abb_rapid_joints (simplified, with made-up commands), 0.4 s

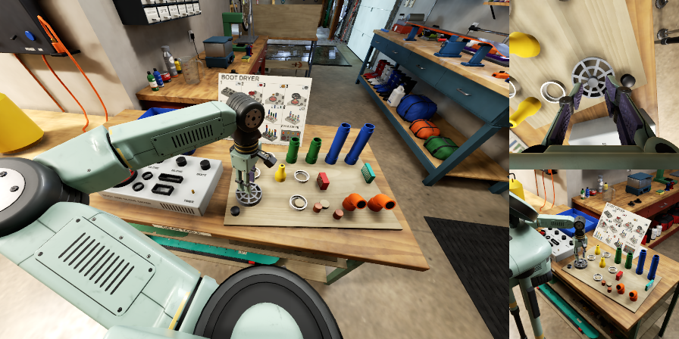R joints -81 108 77 126 68 89 63, 583 89 90, 0 0 -100, -94 33 0, 38. Torso joints 608. Base. Camera 235 13 518, 69 11 -72, 16 -99 0
MoveAbsJ [-81.1,108.3,77.0,126.0,67.7,89.1,62.5], v10, fine, tool0;
g_MoveTo 37.7;
Set_torso [607.6];
Set_base [0.0,0.0,0.0];

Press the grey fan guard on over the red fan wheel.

MoveAbsJ [-81.0,108.0,77.8,126.3,68.4,88.7,62.2], v20, fine, tool0;
Set_base [0.0,-0.1,0.0];
